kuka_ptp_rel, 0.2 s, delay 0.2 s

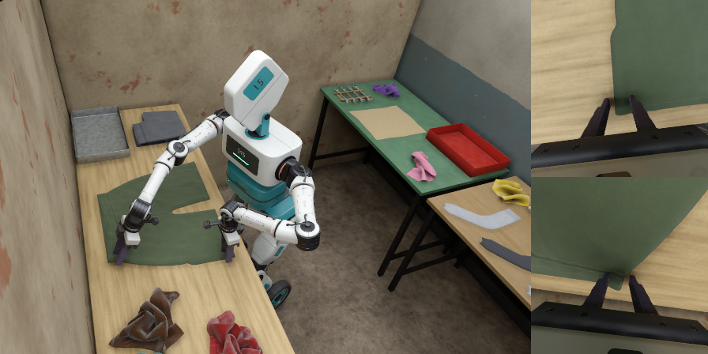R joints 91 -10 -114 27 -90 67 -119, 706 -52 820, 39 -14 -91, 34 94 -1, 45. L joints 96 52 -102 125 88 -81 53, 363 196 817, 0 0 -100, -34 -94 0, 45. Torso joints 279. Base. Camera 1041 951 2134, -56 -50 -66, -73 67 11

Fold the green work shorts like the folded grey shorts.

R: PTP_REL {A1 -0.18, A2 -0.10, A3 0.03, A4 -0.48, A5 0.04, A6 -0.07, A7 -0.35}
L: PTP_REL {A1 -0.07, A2 0.01, A3 -0.03, A4 -0.05, A5 -0.06, A6 0.04, A7 -0.05}
